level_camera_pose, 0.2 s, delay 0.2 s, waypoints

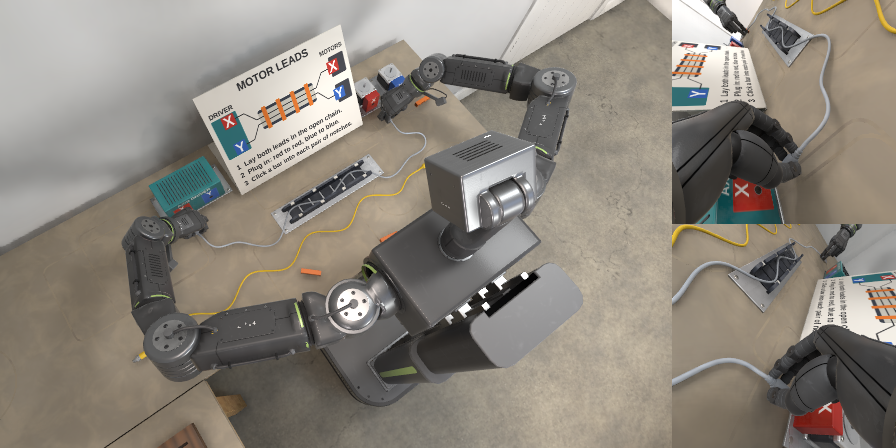R 227 1093 743, -9 99 12, -85 -1 -53, 8, tips 12 26 104, 20 45 106, 5 49 105, -9 36 47, -18 35 43. L -290 1093 377, -11 98 15, -78 1 -63, 8, tips 13 -28 104, 20 -47 105, 5 -49 105, -9 -36 47, -18 -35 43. Base. Camera 1133, 6 94 35, 100 -6 0
R557773436491599512415499447008t500500500i500500500m500500500r500500500l500500500 L427773344489598515422501437008t500500500i500500500m500500500r500500500l500500500 B500500500

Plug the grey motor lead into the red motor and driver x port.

R554773435491599512418499442000t502508498i499496498m500497499 L427773346491598515418501443000t500493498i499503499m500506498r500501500l501501501
